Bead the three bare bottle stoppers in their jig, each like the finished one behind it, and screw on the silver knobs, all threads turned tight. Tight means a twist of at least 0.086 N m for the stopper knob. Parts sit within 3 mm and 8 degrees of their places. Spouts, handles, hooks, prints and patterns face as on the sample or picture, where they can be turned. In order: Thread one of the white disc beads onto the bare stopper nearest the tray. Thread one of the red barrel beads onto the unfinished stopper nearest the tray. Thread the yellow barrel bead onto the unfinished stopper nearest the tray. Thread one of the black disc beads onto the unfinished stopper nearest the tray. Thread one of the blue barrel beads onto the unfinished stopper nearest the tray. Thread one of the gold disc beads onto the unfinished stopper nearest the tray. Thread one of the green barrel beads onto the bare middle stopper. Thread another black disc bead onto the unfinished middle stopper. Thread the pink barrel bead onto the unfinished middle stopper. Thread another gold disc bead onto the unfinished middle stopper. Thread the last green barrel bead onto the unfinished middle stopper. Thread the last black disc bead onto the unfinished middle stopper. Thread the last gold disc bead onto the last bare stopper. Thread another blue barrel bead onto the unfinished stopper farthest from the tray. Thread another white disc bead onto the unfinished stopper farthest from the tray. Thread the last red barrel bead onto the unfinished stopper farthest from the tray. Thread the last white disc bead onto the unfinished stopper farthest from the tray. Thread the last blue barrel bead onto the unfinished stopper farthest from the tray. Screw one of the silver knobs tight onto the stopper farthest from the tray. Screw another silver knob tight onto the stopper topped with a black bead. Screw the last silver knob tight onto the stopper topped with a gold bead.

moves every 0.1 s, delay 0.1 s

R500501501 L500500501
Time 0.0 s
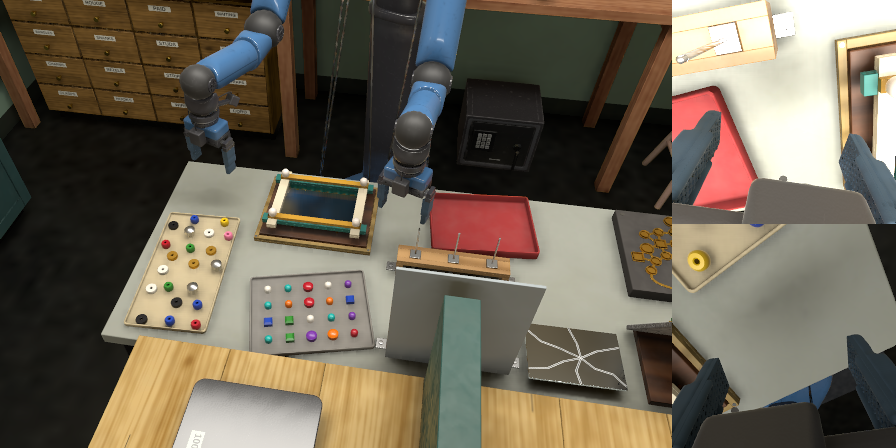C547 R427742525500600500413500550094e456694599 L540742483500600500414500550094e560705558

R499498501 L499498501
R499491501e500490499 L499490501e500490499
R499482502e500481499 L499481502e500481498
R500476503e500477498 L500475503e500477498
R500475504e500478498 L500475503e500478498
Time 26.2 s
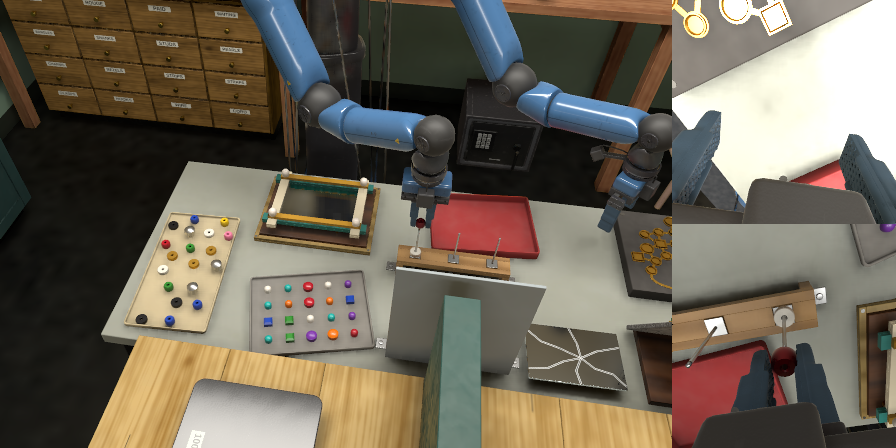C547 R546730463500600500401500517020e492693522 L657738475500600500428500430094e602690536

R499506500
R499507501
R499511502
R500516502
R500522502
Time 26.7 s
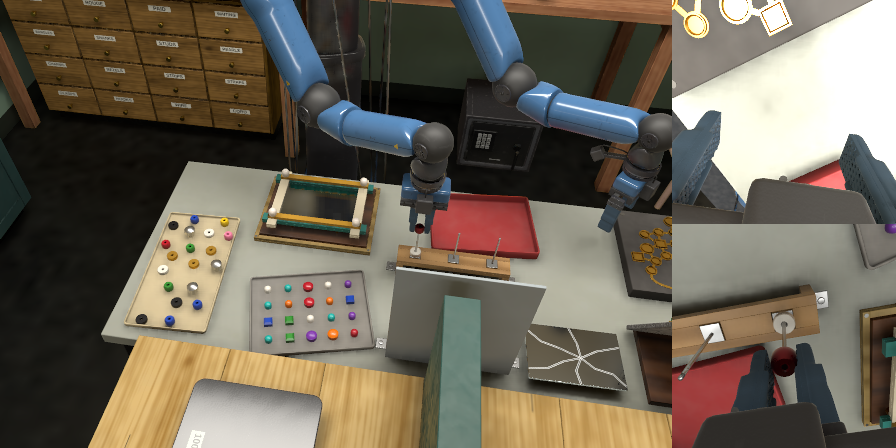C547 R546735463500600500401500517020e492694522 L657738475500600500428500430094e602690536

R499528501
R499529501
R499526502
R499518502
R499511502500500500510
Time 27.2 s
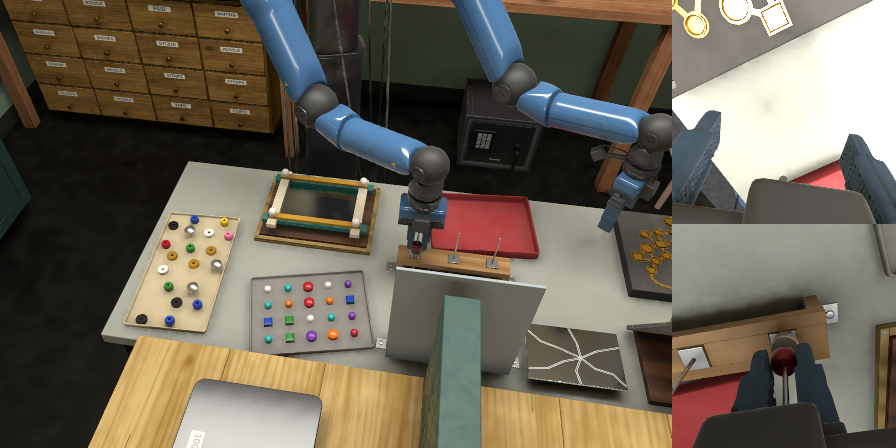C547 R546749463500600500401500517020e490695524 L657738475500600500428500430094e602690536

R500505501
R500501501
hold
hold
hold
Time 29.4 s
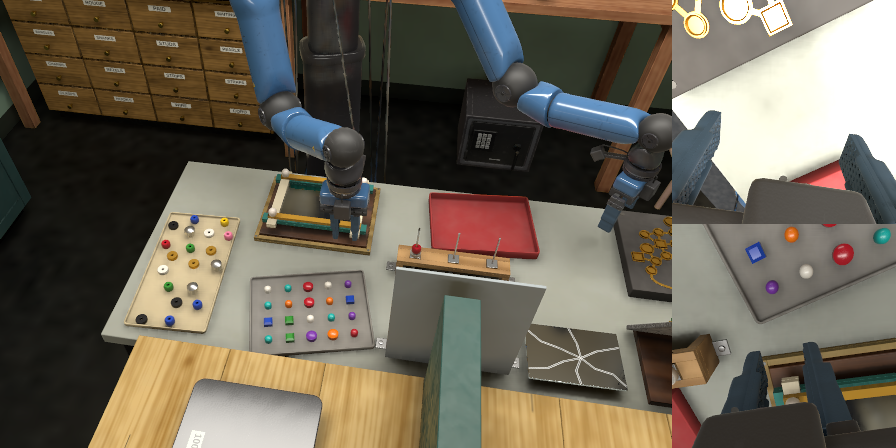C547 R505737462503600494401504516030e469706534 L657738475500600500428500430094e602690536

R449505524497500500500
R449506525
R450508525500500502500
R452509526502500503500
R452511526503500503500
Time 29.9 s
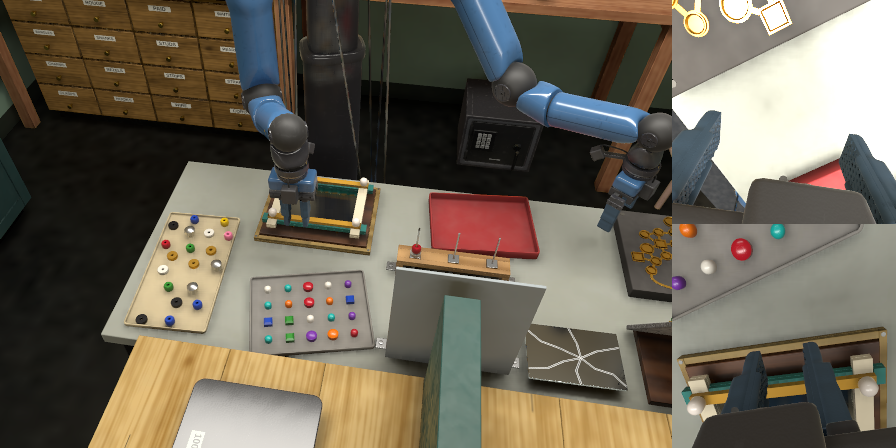C547 R477740474503600491401504516030e457711553 L657738475500600500428500430094e602690536

R452512526504500502500
R452514526505501502500
R452516527505501502500
R453518527503500501500
R454521526
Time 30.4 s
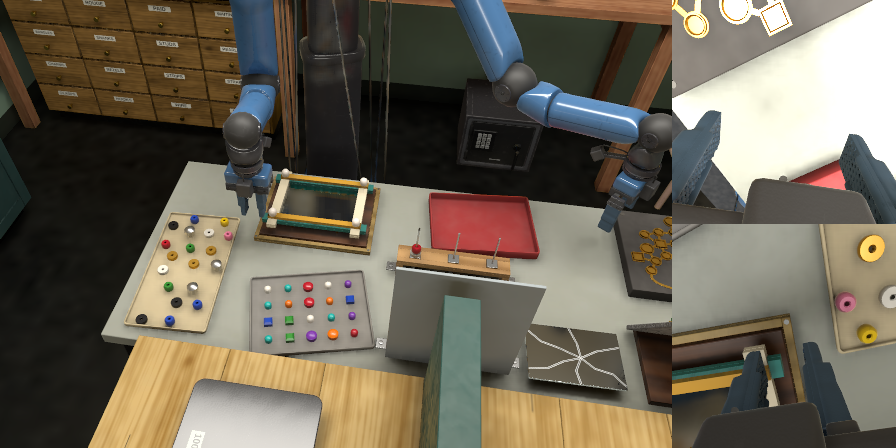C547 R452747488500600499401501517030e455711568 L657738475500600500428500430094e602690536

R458524523
R465525519
R476521513
R485516507
R493510503
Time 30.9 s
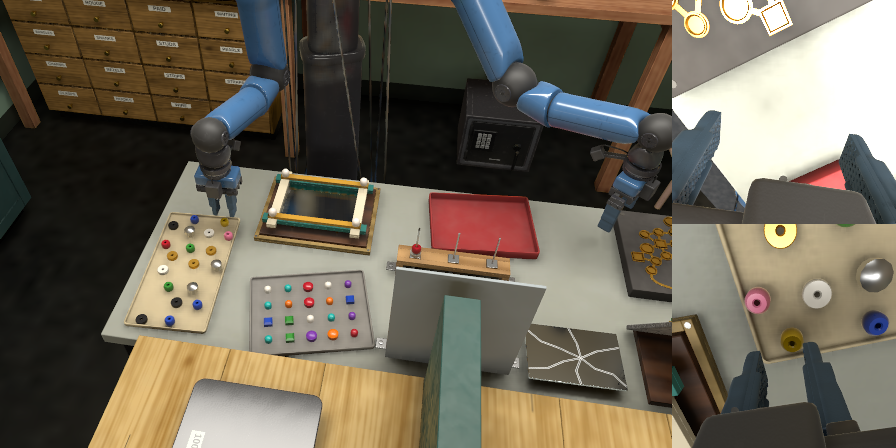C547 R434758498501600499401501517030e460709576 L657738475500600500428500430094e602690536

hold
hold
hold
R499505501
R499511501
R499515502
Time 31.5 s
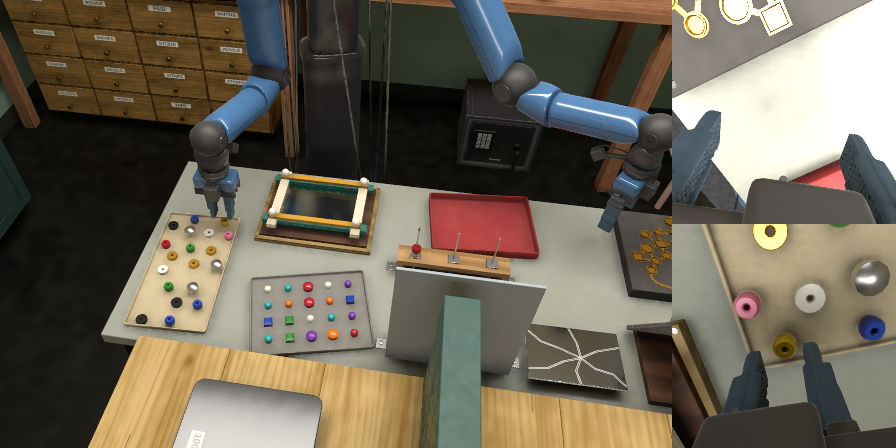C547 R433760498500600500401500517030e460709576 L657738475500600500428500430094e602690536

R500517502
R500514501
R499510501500500500500
R499505501
hold
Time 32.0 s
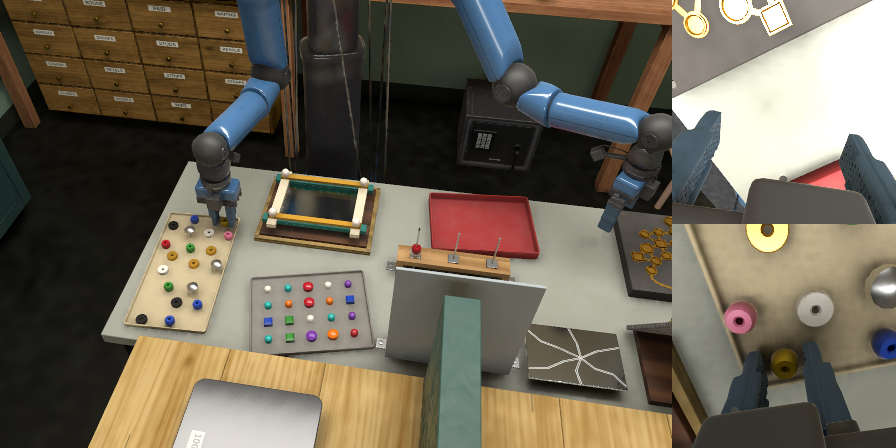C547 R433767498500600500401500517030e460709577 L657738475500600500428500430094e602690536

hold
R500501501500500500482
hold
hold
hold
hold
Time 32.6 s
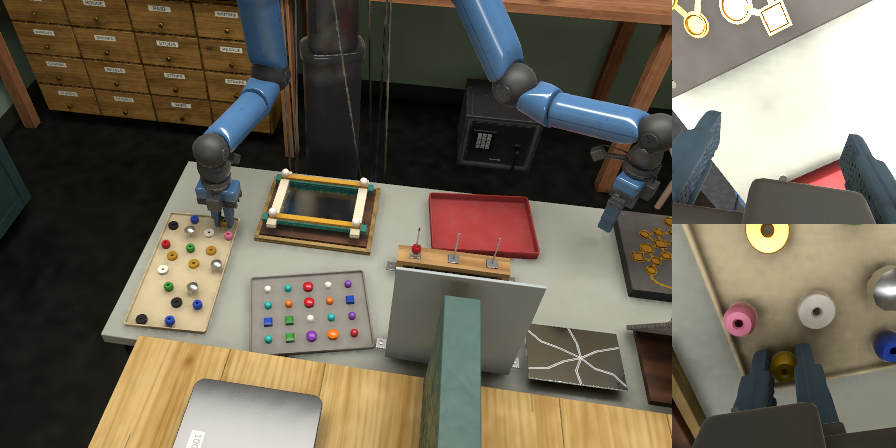C547 R433767498500600500401500517020e460709577 L657738475500600500428500430094e602690536

hold
R499497502500500500491
R499492502
R500485501
R501478501
R508474499
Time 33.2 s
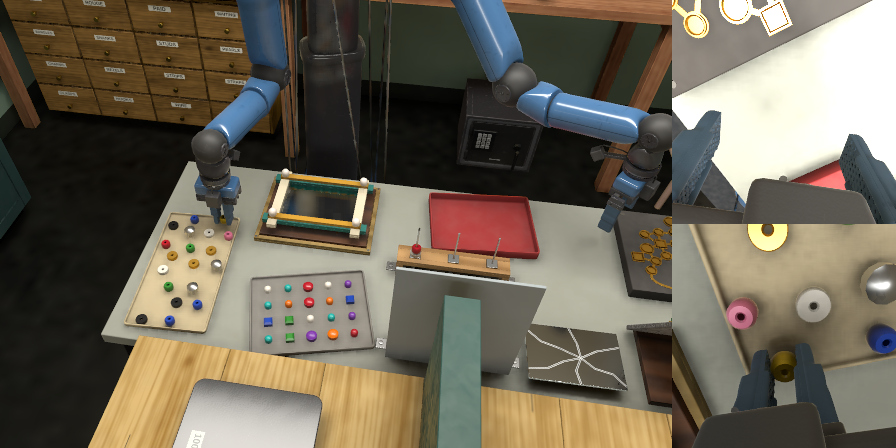C547 R433764498500600500401500517020e460709577 L657738475500600500428500430094e602690536

R519473495
R531475492
R539478489
R544481487499499499500
R546484487498499499500
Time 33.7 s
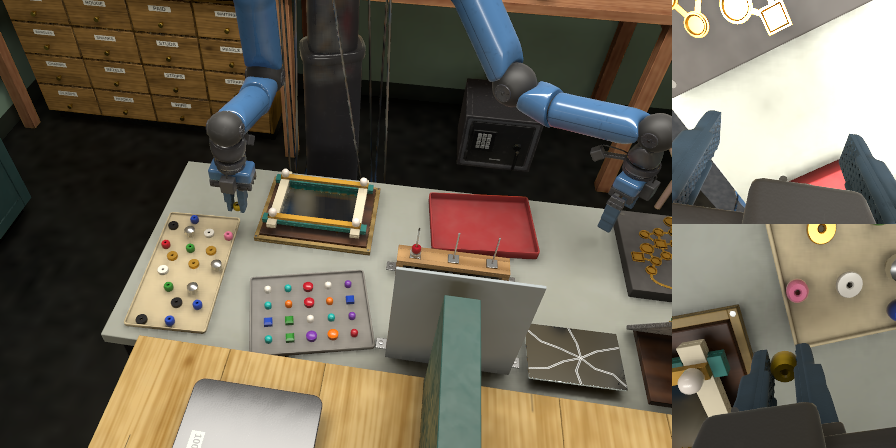C547 R446749494499600500401499517020e456710575 L657738475500600500428500430094e602690536

R547486487497500498500
R548487487496500498500
R548488487495499497500
R548489486495499497500
R549490486496500497500
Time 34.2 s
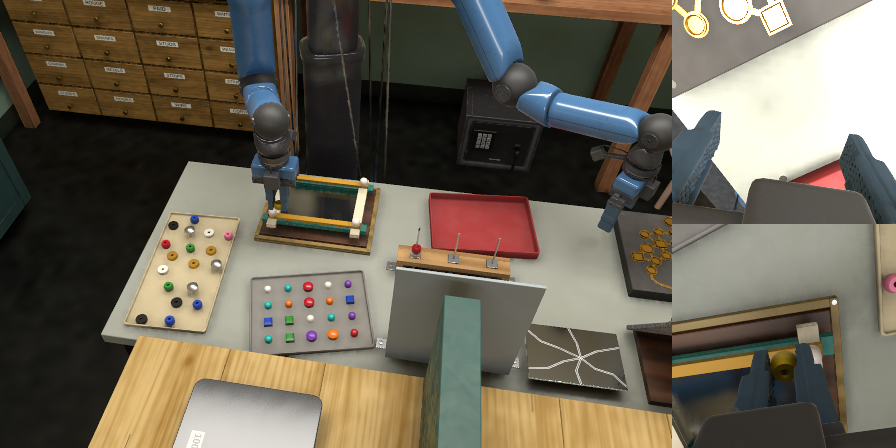C547 R471741487501600494401502516020e453711566 L657738475500600500428500430094e602690536

R549491486497500496500
R549492486497500496500
R549493486498499497500
R549493486499499498500
R549493485500500498500
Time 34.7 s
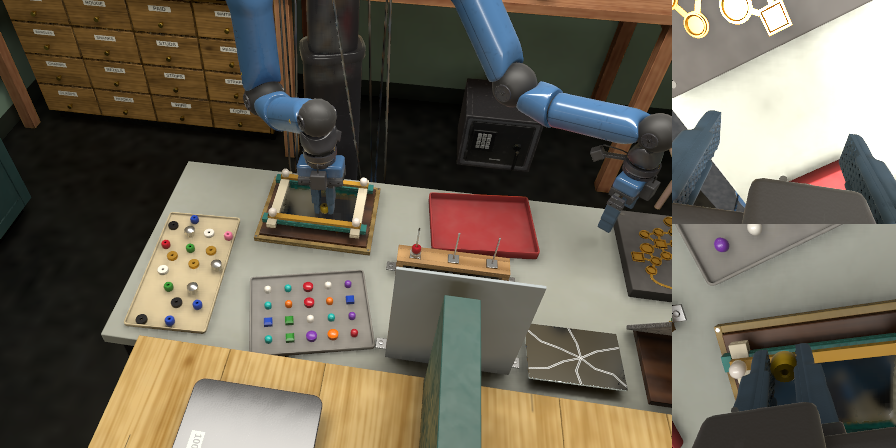C547 R498736479506599488401508515020e459711553 L657738475500600500428500430094e602690536

R549493486501500498500
R549494486502499499500
R549495486503499501500
R548496486504500502500
R546497487505500503500
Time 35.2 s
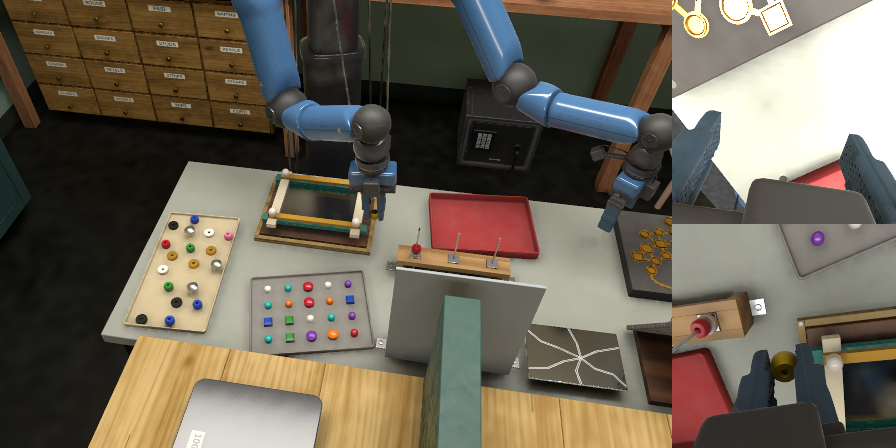C547 R525732470506599492401508514020e475705536 L657738475500600500428500430094e602690536

R542498489506500505500
R533499491505500504500
R521500494
R511500498
R503500501
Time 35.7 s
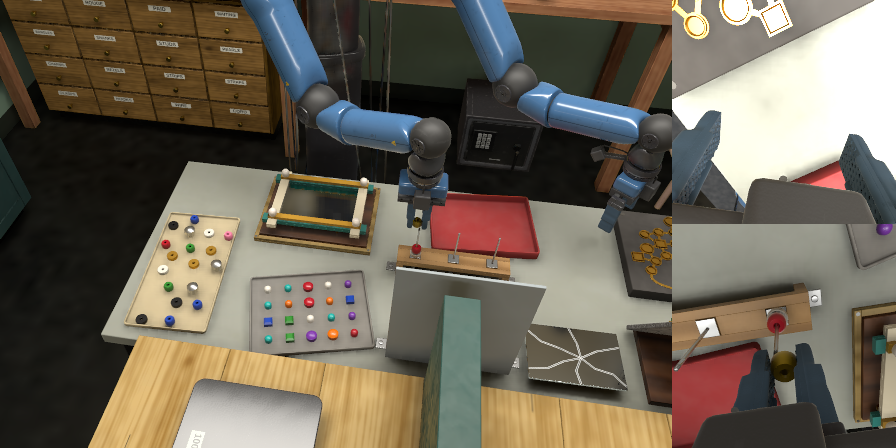C547 R545731464500600500401500515020e491694522 L657738475500600500428500430094e602690536

hold
hold
hold
R499503500
R499506500
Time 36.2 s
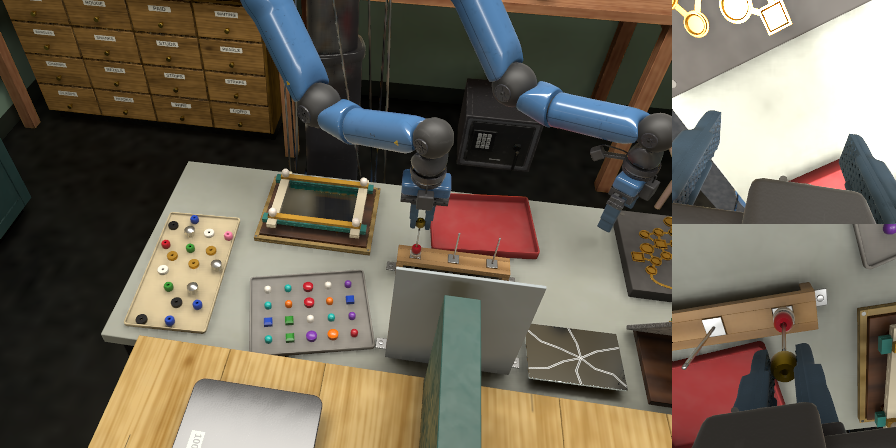C547 R546731463500600500401500515020e492694522 L657738475500600500428500430094e602690536

R499507501
R499508502
R499513502
R500519501
R500525501
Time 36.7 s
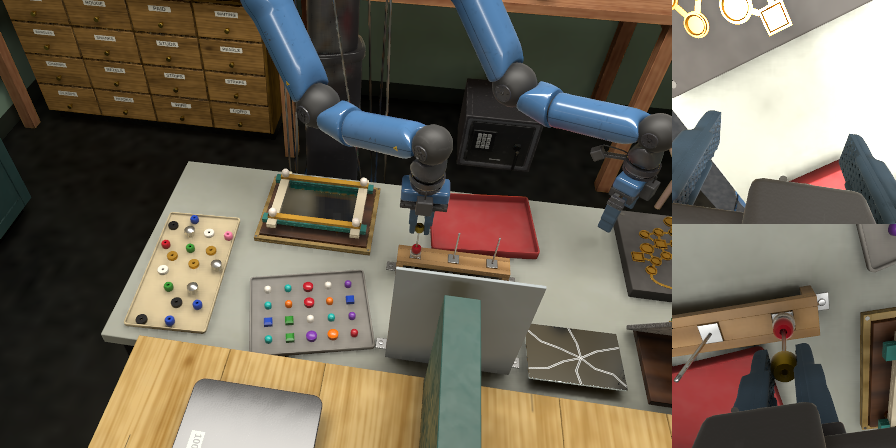C547 R546736463500600500401500515020e491694523 L657738475500600500428500430094e602690536

R500527502
R499522502
R499513502500499500514
R499506502
hold
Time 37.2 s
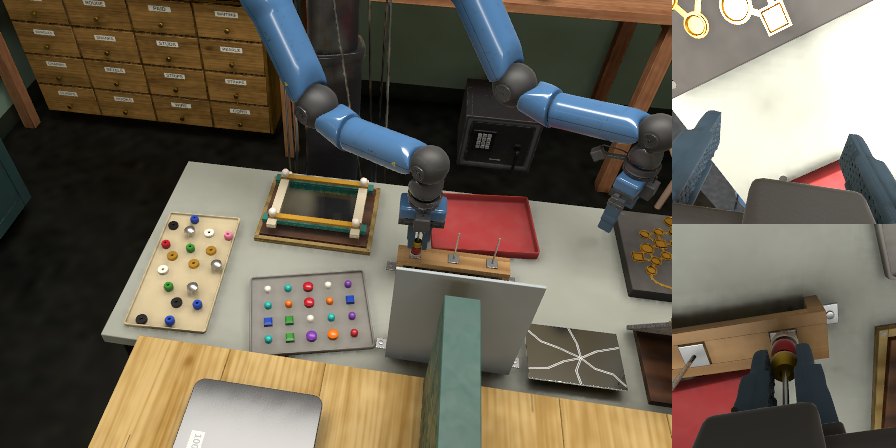C547 R546747463500600500401500514020e490695524 L657738475500600500428500430094e602690536

hold
hold
hold
hold
R499500501
hold
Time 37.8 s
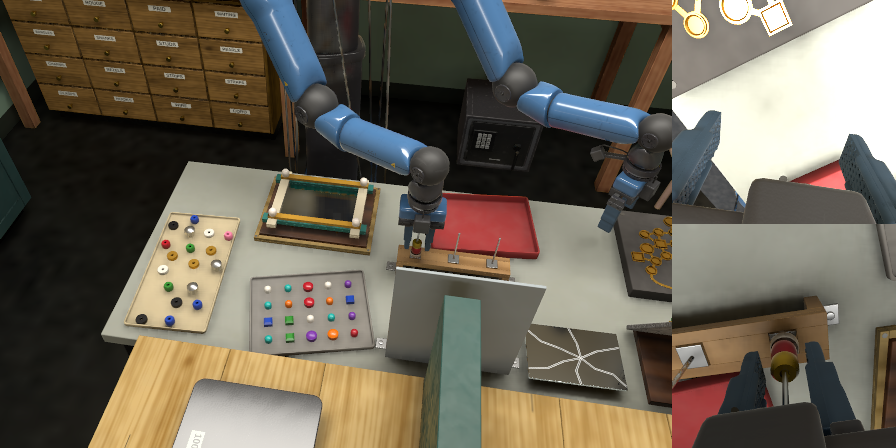C547 R546748463500600500401500514034e490695524 L657738475500600500428500430094e602690536

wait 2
R498498495
R495496488
R485494478
R475492470
R464491470
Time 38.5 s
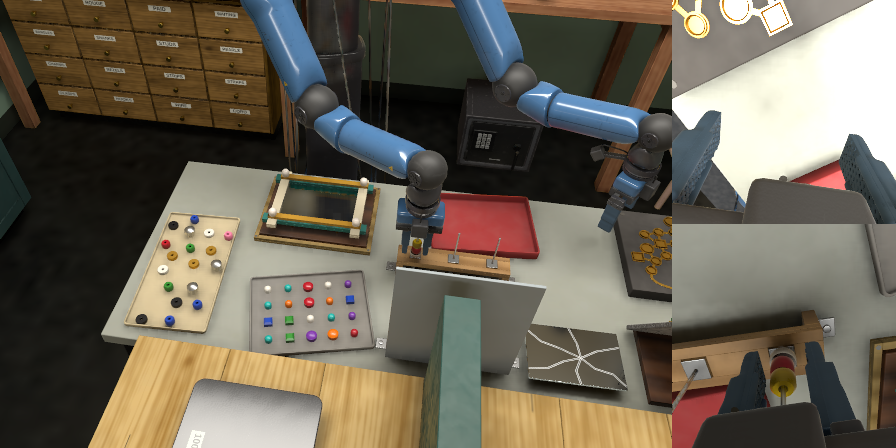C547 R543746457500600500401500514034e490694520 L657738475500600500428500430094e602690536

R455493474
R449495480
R447496484
R447498487
R446499489
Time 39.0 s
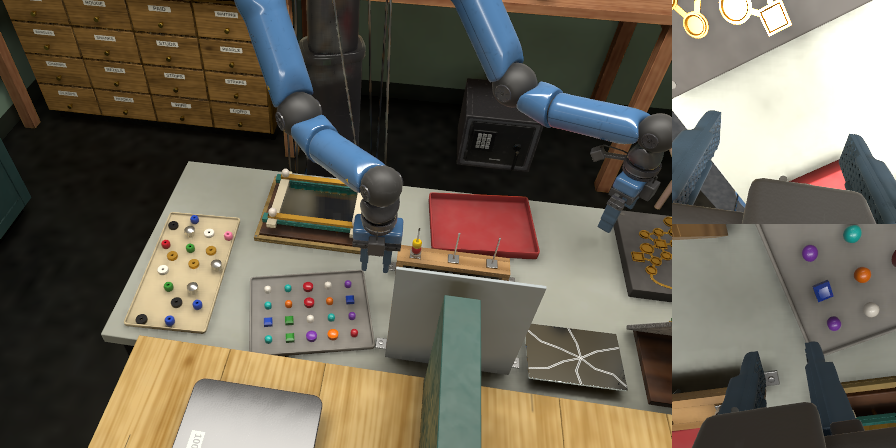C547 R519743443501600501401500514034e480695516 L657738475500600500428500430094e602690536

R446500491
R446501493
R445501494499499501500
R445502495
R445503495
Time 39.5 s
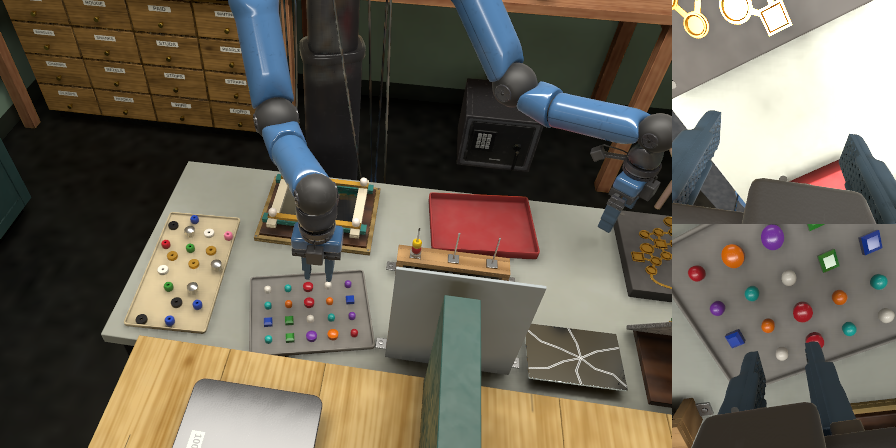C547 R489743438500600500401500513034e467699517 L657738475500600500428500430094e602690536

R445504496500500500500
R446505497
R446505497
R445506497
R445507497
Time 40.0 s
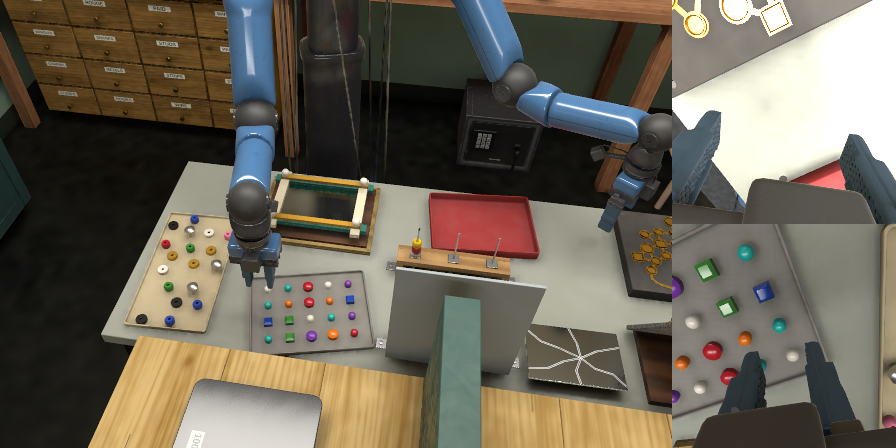C547 R459745435501600500401501513034e456700517 L657738475500600500428500430094e602690536

R446507497
R446508498
R446510498500499501500
R446511497
R447513496
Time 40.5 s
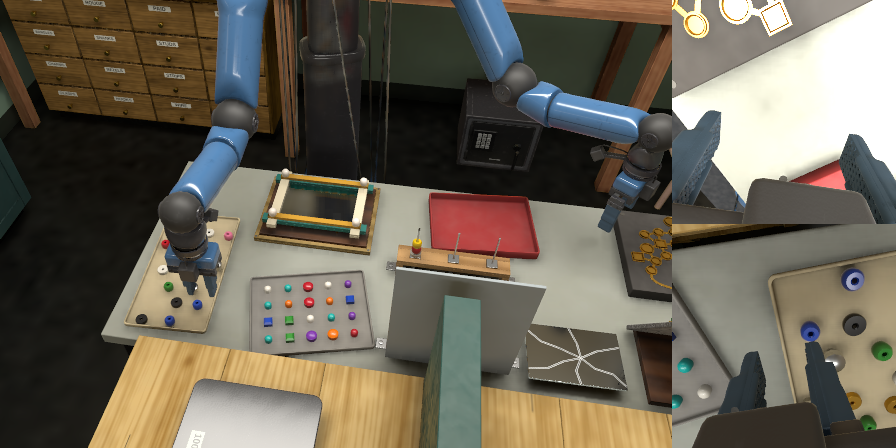C547 R429749433500600500401500512034e445698514 L657738475500600500428500430094e602690536

R448514496
R452515496
R458515496
R471511498
R483507499
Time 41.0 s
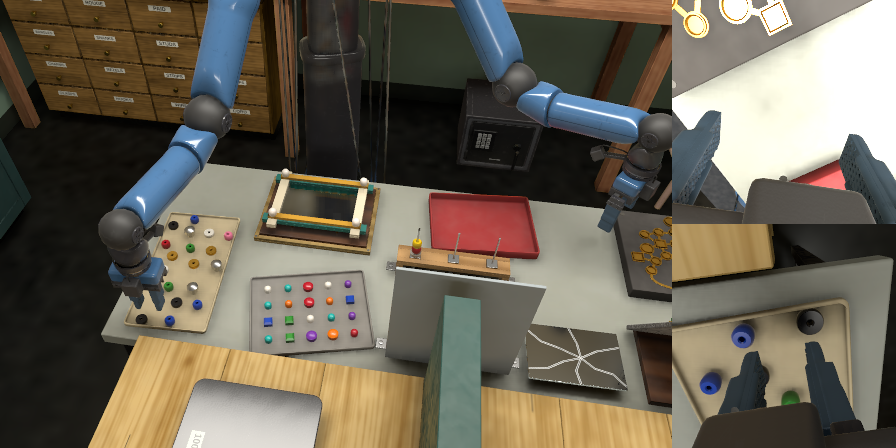C547 R402757430500600501401500512034e432690507 L657738475500600500428500430094e602690536

R493503501
hold
hold
R501499502
hold
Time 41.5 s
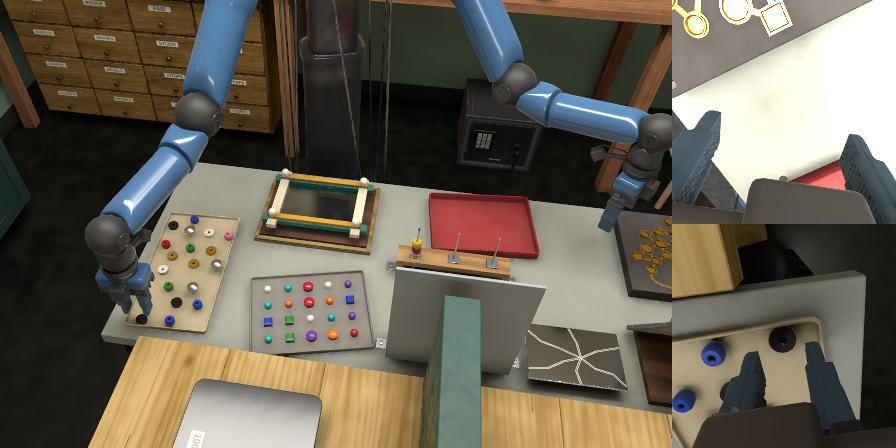C547 R397759429500600500401500512034e429687505 L657738475500600500428500430094e602690536

R500500502
R501504503
R501509503
R501514503
R501515503
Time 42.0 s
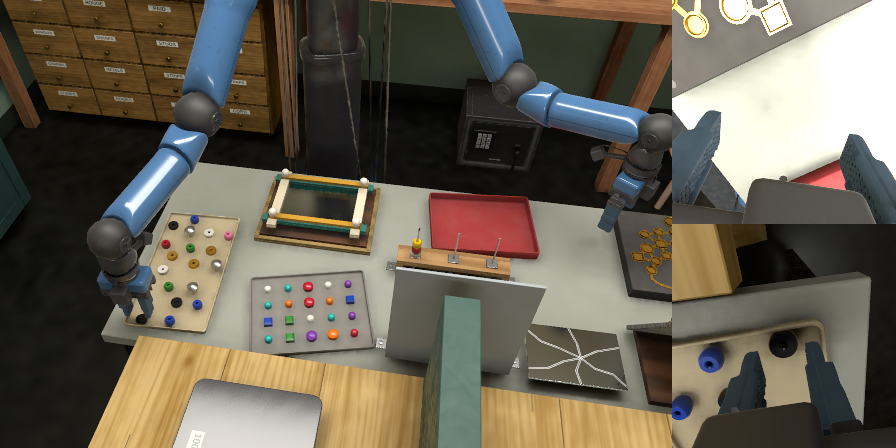C547 R397762429500600500401500512034e429687504 L657738475500600500428500430094e602690536

R501512504
R501508504
hold
R501500504
R501499504500500500483
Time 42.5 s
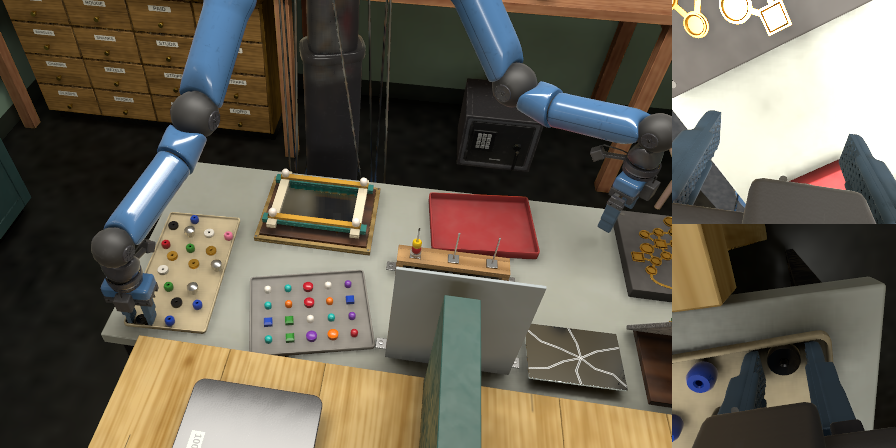C547 R397768429500600500401500512034e428685502 L657738475500600500428500430094e602690536

hold
hold
hold
hold
hold
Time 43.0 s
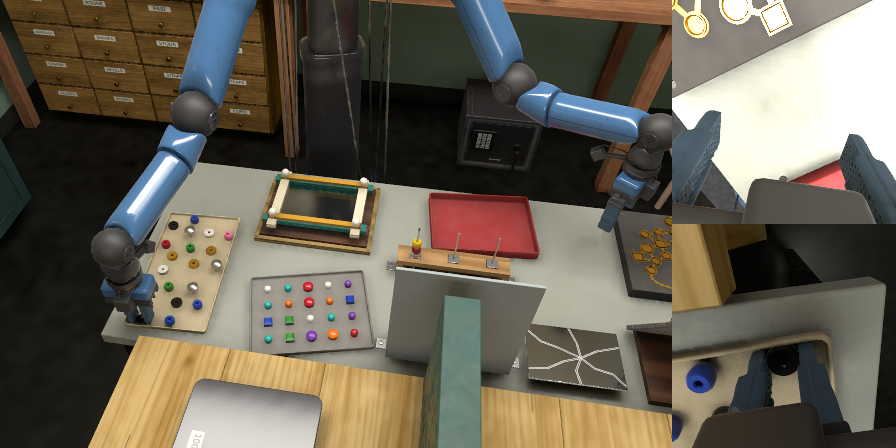C547 R397768429500600501401500512024e428685502 L657738475500600500428500430094e602690536

R501497504
R503493504
R507488504
R519484508
R532481512
R542480515
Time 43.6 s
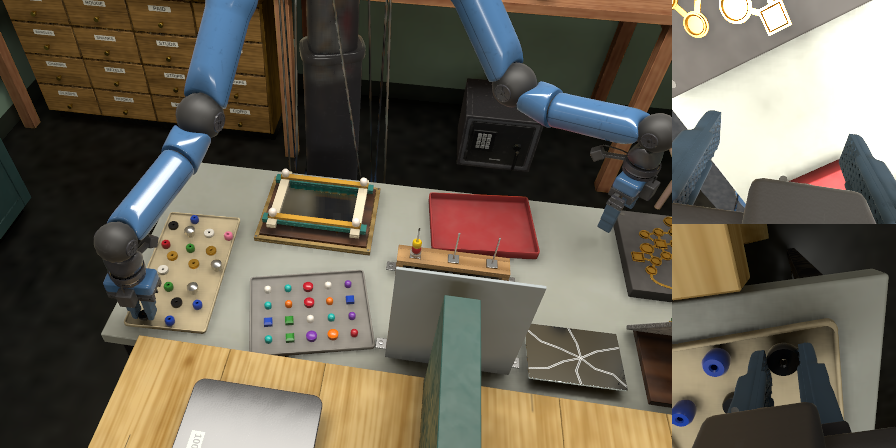C547 R401763430500600500401500512024e431689506 L657738475500600500428500430094e602690536

R548480516
R551483516500500499500
R551484516
R551485516
R552486516
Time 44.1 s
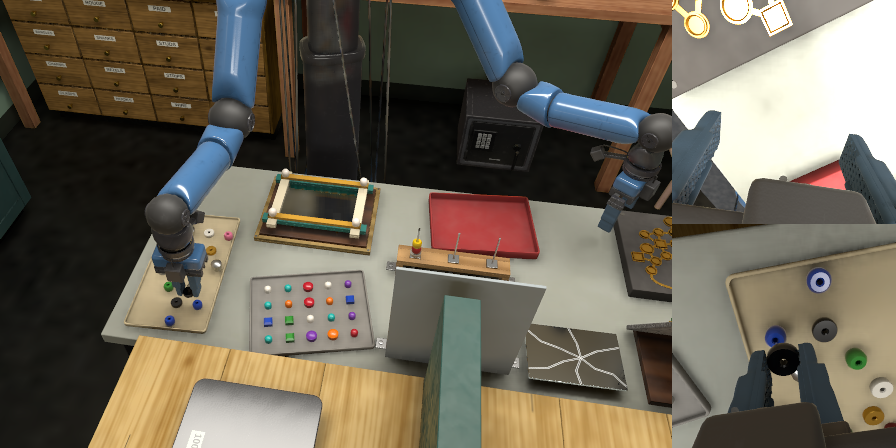C547 R426753438500600500401500512024e444700519 L657738475500600500428500430094e602690536

R552487516
R552487516
R553488516
R553488516
R552489515
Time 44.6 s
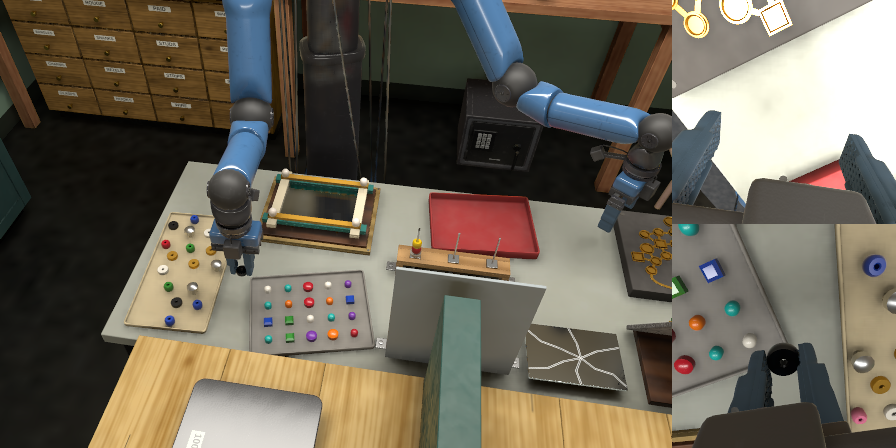C547 R455745445500600500401500512024e454704527 L657738475500600500428500430094e602690536

R552489515499500499500
R552490515498500499500
R552490515497500499500
R553490514496500498500
R553491513497500497500
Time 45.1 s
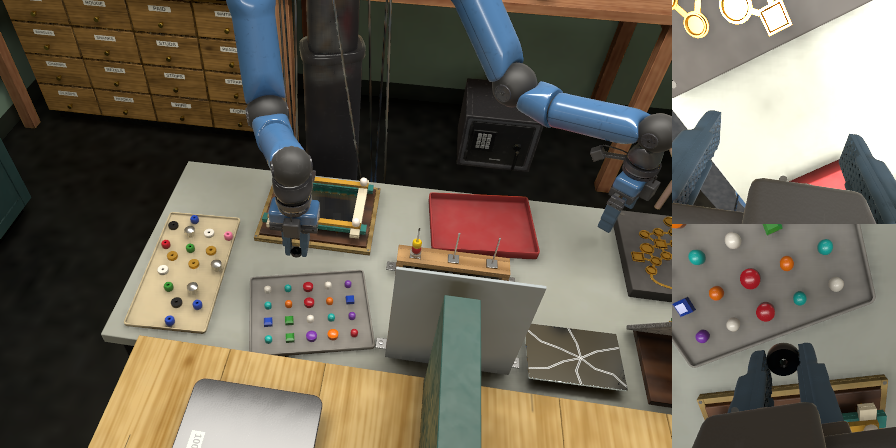C547 R483739453500600497401501512024e463706531 L657738475500600500428500430094e602690536

R553492513
R553492513499499498500
R553493512
R553493511500500499500
R553494512502500500500
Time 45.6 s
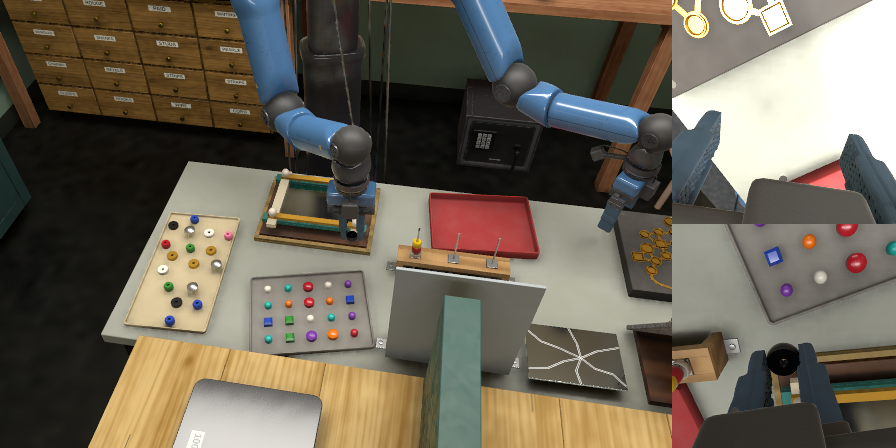C547 R513734459503600493401504511024e472704531 L657738475500600500428500430094e602690536

R553495511503500500500
R550497509504500502500
R545498508504500503500
R533498506
R519499504
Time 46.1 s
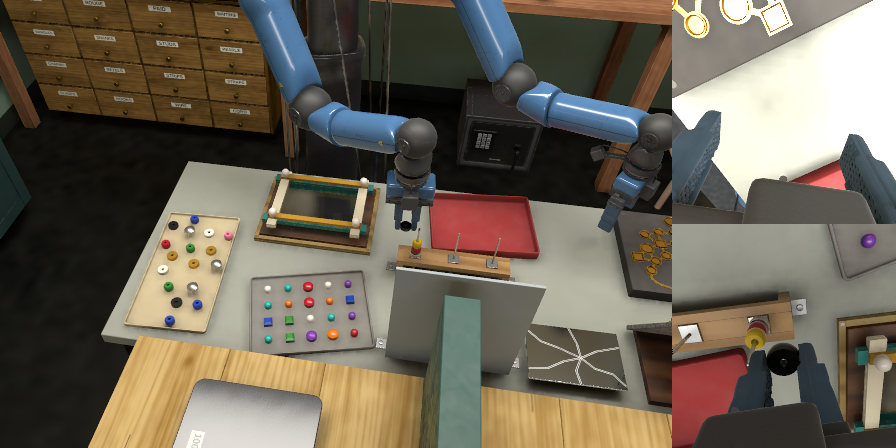C547 R541732464500600499401500511024e489696524 L657738475500600500428500430094e602690536

R507500503
R501500502
hold
hold
R500503501
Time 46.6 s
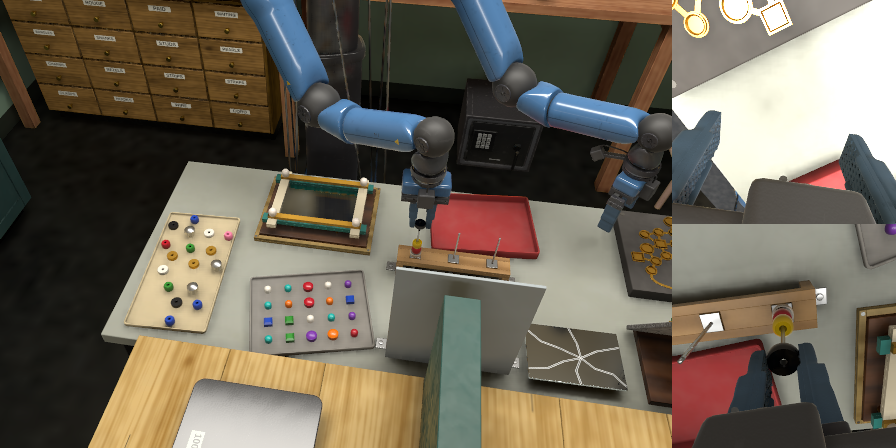C547 R546732465500600500401500511024e492694523 L657738475500600500428500430094e602690536

R500505500
R499506501
R499506501
R499509502
R499513502
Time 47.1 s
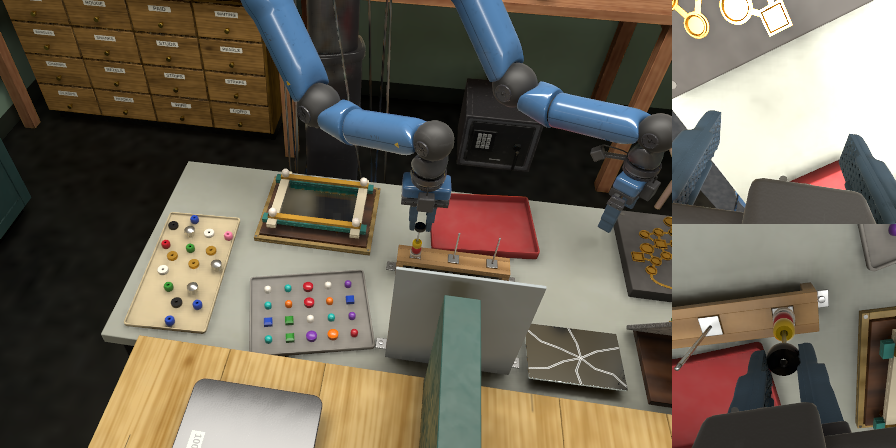C547 R546734464500600500401500511024e491694523 L657738475500600500428500430094e602690536

R499518502
R499520502
R499516501
R499510501500500500510
R499505502500500500507
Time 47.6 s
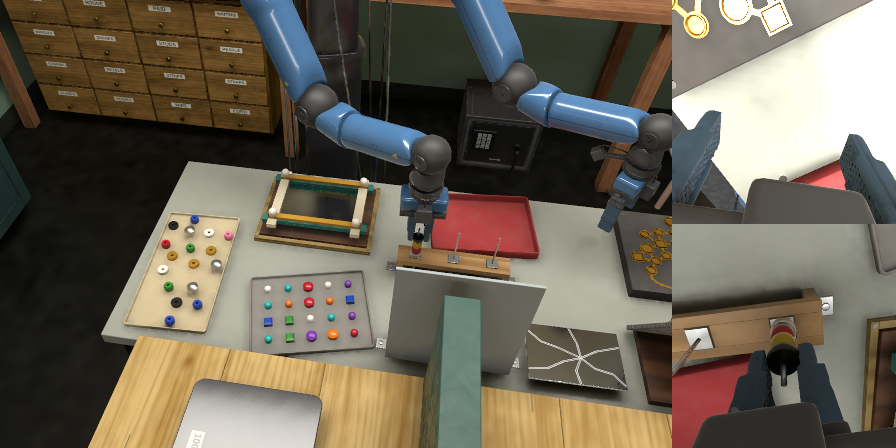C547 R546743464500600500401500511024e490695524 L657738475500600500428500430094e602690536

hold
R500500501
hold
hold
hold
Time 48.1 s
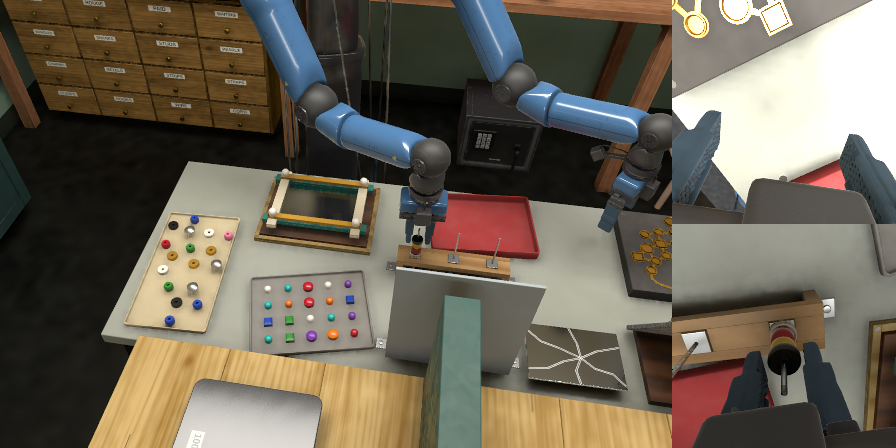C547 R546744464500600500401500511031e490695524 L657738475500600500428500430094e602690536

hold
hold
R498497497
R497492491
R491486482
R483481474
